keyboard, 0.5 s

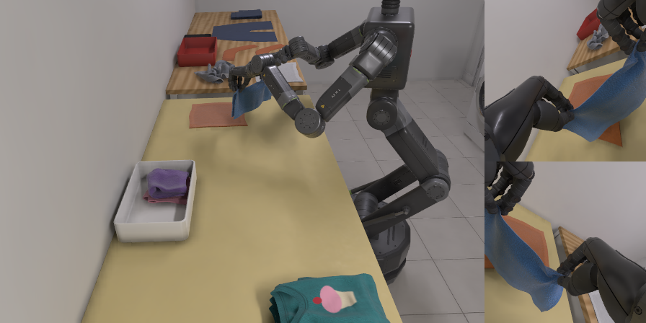R 75 643 1748, -26 94 22, -86 -33 39, 1, tips 12 33 124, 22 48 125, 6 51 127, -13 47 122, -28 49 109. L -32 643 1616, -26 94 22, 56 33 -76, 0, tips 16 -38 125, 22 -52 126, 6 -49 125, -12 -47 121, -28 -49 109. Base. Camera 823, -1 53 85, 100 3 0

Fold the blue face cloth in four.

R> a21 s18 i1 e7 j2 x1 L> a38 f1 s3 i1 e7 j1
